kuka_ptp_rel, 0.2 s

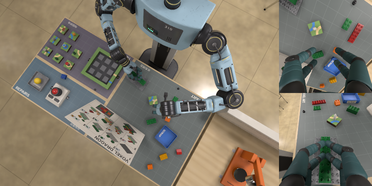R joints -5 41 -39 127 53 -56 53, 301 -17 73, 11 70 -70, 99 -15 0, 0, tips 19 -7 131, 19 6 131, -19 7 130, -19 -7 130. L joints 50 55 -59 116 69 -96 -12, 417 220 150, 0 0 -100, -42 91 0, 46, tips 19 31 131, 19 -31 131, -19 -31 131, -19 31 131. Torso joints 781. Base. Camera 519 135 1115, -13 -9 -99, -52 85 -1

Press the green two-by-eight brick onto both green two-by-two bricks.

R: PTP_REL {A1 -0.11, A2 -0.02, A3 -0.07, A4 0.19, A5 -0.28, A6 -0.02, A7 0.17}
R: GRIP(0.4)
L: PTP_REL {A1 -0.12, A2 0.20, A3 0.02, A4 0.22, A5 -0.01, A6 0.12, A7 0.04}
